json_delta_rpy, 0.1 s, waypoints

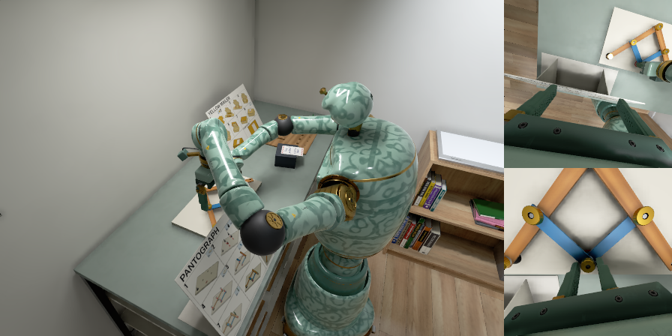R 496 94 64, 0 0 -100, 22 -97 0, 31. L 417 343 345, 0 0 -100, 0 -100 0, 110. Base. Camera 61 849 937, 33 -71 -63, -90 -43 1

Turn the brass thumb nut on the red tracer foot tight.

{"right": {"position": {"x": 0.2, "y": -0.3, "z": -0.5}, "rotation": {"roll": 0.3, "pitch": 0.0, "yaw": 27.1}}, "left": {"position": {"x": -0.1, "y": 0.1, "z": -0.3}, "rotation": {"roll": -0.1, "pitch": 0.1, "yaw": 0.0}}}
